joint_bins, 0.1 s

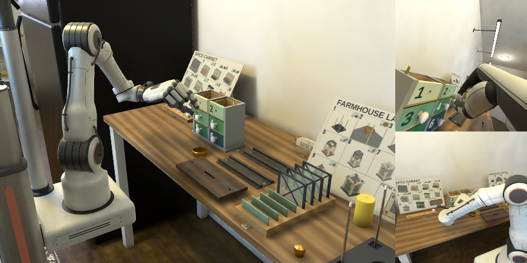R joints -48 13 123 -121 120 109, 542 108 169, 57 -55 -61, 22 -62 76, 6, tips 21 47 176, 23 85 178, 10 64 89, -14 61 79, -31 59 72. Torso joints 363. Base. Camera -218 -1162 694, 48 78 -39, 85 -53 -2

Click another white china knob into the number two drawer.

135 129 128 130 125 143 0 128 128 128 128 128 128 128 128 128 128 128 128 128 128 128 128 128 128 128
